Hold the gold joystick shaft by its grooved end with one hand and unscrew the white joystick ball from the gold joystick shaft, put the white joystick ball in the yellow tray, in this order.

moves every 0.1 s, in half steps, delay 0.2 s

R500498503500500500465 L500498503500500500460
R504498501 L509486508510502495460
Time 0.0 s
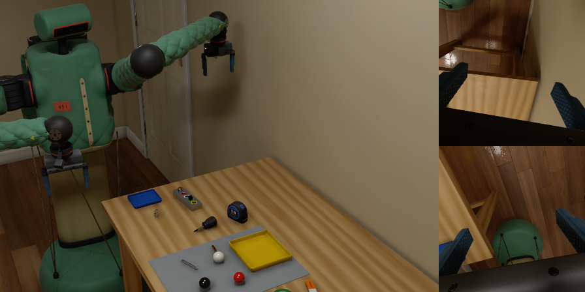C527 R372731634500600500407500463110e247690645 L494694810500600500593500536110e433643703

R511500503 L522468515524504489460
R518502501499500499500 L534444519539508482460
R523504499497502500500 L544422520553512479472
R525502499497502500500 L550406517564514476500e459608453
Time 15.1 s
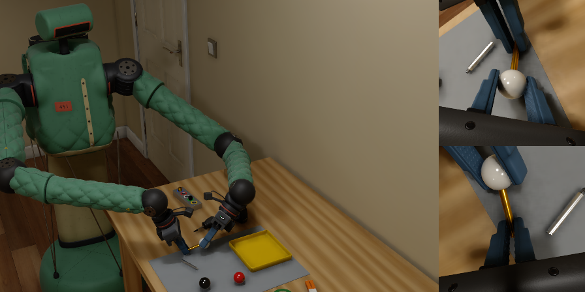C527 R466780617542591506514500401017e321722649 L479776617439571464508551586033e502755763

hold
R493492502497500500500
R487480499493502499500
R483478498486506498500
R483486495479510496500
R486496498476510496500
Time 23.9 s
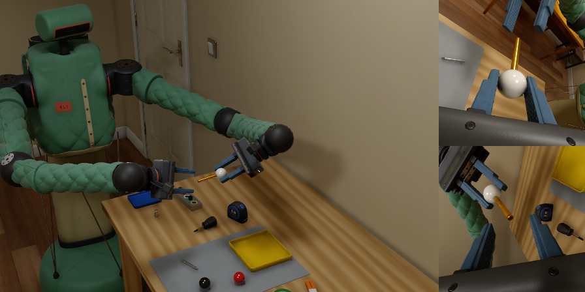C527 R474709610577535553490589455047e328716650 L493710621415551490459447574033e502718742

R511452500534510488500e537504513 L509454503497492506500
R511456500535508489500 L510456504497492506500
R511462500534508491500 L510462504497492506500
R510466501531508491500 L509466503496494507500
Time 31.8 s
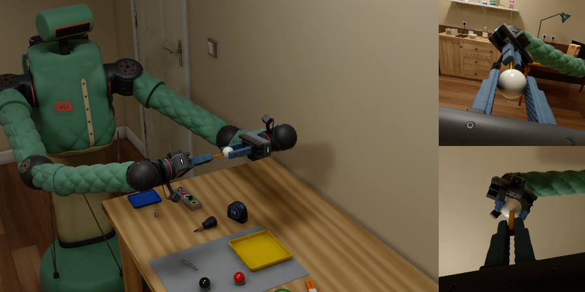C527 R488692614586502552464573558008e340723657 L499693620414499448448498586033e504744758

R497496503405498443500 L496496502595502557500
R497496503405498443500 L496496502595502557500
R496496504404498442500e534494516 L496496502595502557500
R496496504402498440500 L497494503598502557500
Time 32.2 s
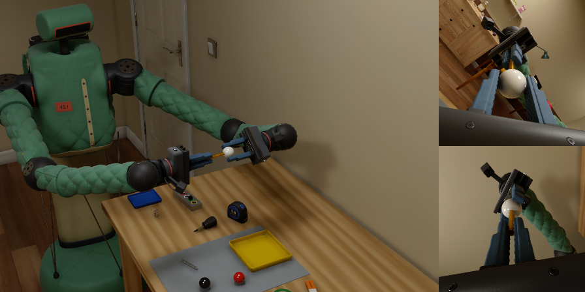C527 R488692614586502552503600493008e343726659 L499692620415499448466425557033e509738762

R497494503404498442500 L496494502596502555500
R497496503404498442500e533486515 L499496501598502557500
R497496503404498442500 L499496501596502558500
R497496503404498442500 L499496501595500557500
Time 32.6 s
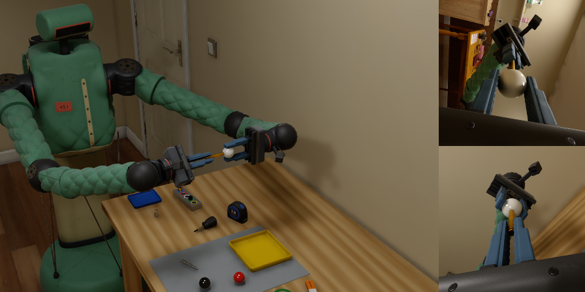C527 R488692614586501552540562432008e345729661 L499692620414499448506401492033e512732765

R496494504405498443500 L502496504593500556500
R496494504404498442500e527486512 L502496504598502557500
R494494503402498440500 L502494504598502557500
R494494500402498440500 L502496504598500557500
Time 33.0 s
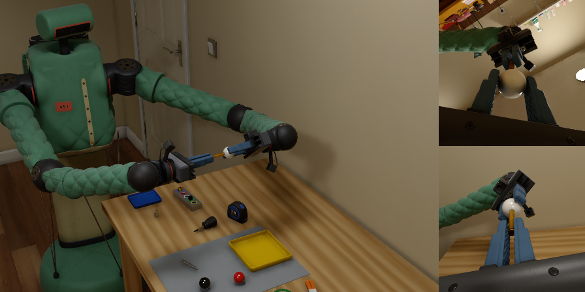C527 R488692614585502552552484416008e348730663 L499692621415498448542440432033e515725769

R494494500404498442500e524482512 L503496506596500558500
R493496502402498440500 L503496506596502558500
R492496500402498440500 L504496504598502557500
R491496497412498444500 L504496504591502553500
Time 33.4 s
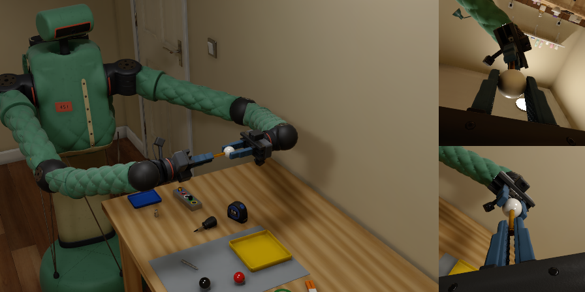C527 R489692614585502552530416454008e349731664 L500692621415498448551519416033e518718772

R491496497445500465500e517480502 L504496504556500534500
R490496499478500485500e510478498 L503496506522500512500
Re513478501
hold
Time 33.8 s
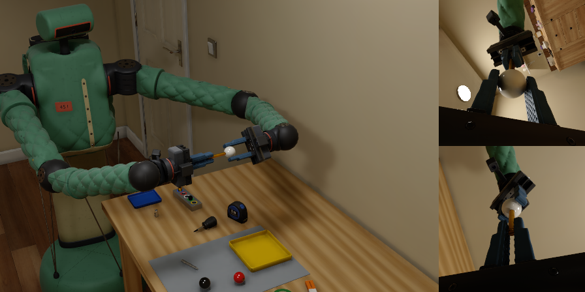C527 R489692615585501552495401511008e351732665 L500693621415498448532578445033e519712773

L504496504499500499514
hold
hold
hold
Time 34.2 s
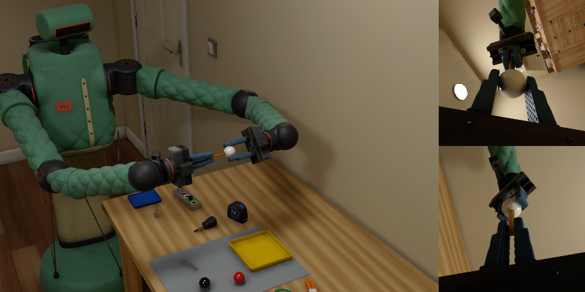C527 R489692615585501552493401513008e351732665 L500692621415499448531579447036e519712773

R496494502506500506500 L494496503493500496500
R496494502540502524500 L494496503461498477500
R496496502576502545500 L496496502424498455500
R496498502593502556500 L496496499407498444500
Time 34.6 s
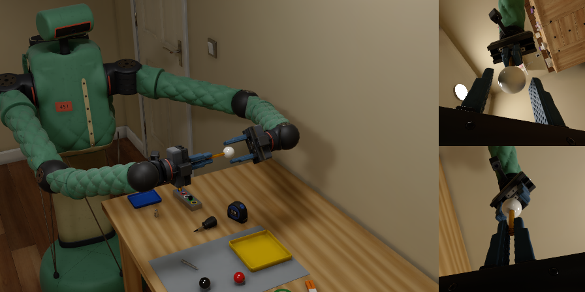C527 R488692614585502552495401511008e350732665 L501692622415499448532577445047e519712773

R496494502595502557500e511472497 L496498499404498442500
R496494502595502557500 L494496500407498442500
R496494502596502558500e508470497 L494496503405498443500
R496496504599500558500 L494496503404500442500
